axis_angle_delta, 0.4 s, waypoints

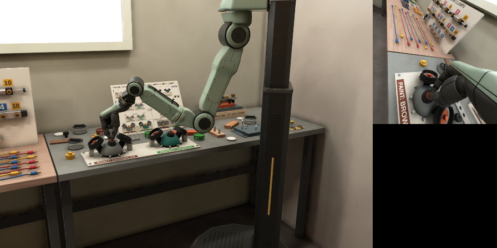R 599 196 95, 0 0 -100, 99 -11 0, 0, tips 20 50 148, 23 65 150, 8 53 82, -13 49 73. Base. Camera -72 1547 568, 22 -94 -27, -97 -23 0

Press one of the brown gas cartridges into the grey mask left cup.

position: 0.0 0.0 2.1; rotation: -0.30 -0.87 0.40 0.1; thumb: 0.1 0.7 -0.2; index: 0.1 -0.7 -0.3; middle: 0.0 0.1 -0.2; ring: 0.0 0.1 -0.2
base: 0.0 0.0 0.0
